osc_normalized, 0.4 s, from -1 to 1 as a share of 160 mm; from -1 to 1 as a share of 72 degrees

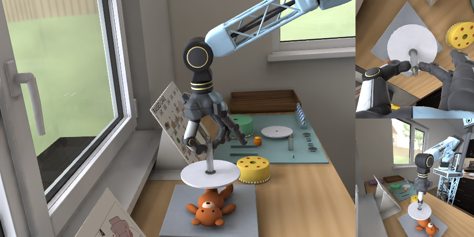R 697 554 970, -3 -5 -100, -44 -90 6, 16, tips 0 -21 158, 30 95 176, 0 18 160, -30 103 173. Camera 235 1447 1398, 51 -81 -31, -86 -51 -9

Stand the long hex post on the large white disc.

[0.010, -0.003, 0.002, -0.001, -0.006, 0.513, 0.63, 0.000, -0.023, -0.002, 0.000, 0.147, -0.092, 0.000, 0.024, 0.000, 0.000, 0.094, -0.067]
